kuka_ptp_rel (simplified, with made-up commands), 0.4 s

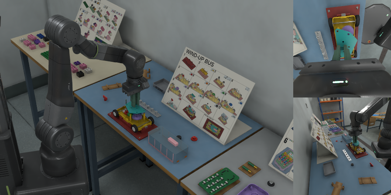R joints -32 20 98 0 62 -84, 428 152 903, 0 0 -100, -90 -44 0, 11. Torso joints 337. Base. Camera 130 -1336 1980, 19 80 -57, 97 -23 0

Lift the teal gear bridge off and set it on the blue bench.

PTP_REL {A1 -1.87, A2 -0.21, A3 -8.04, A4 0.00, A5 8.25, A6 1.88}
GRIP(0.0)
